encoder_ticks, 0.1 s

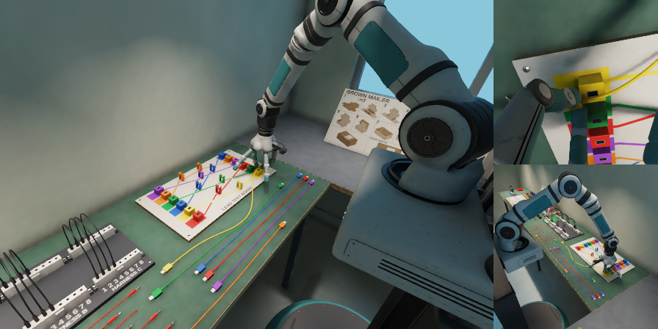R joints 29 52 97 0 30 -49, 535 -267 807, 0 0 -100, 94 34 0, 80, tips 0 -5 142, 112 -36 129, 70 96 129, -9 19 151, -112 -36 129. Torso joints 735. Base. Camera 162 532 1367, 41 -74 -54, -85 -52 7
2381,2643,3152,2044,2394,1494,80,0,-5,142,112,-36,129,70,96,129,-9,19,151,-112,-36,129,735,0,0,2048

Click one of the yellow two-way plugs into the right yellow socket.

2376,2627,3163,2046,2399,1496,65,0,4,136,112,-36,130,69,95,128,4,2,140,-112,-36,130,735,0,0,2048
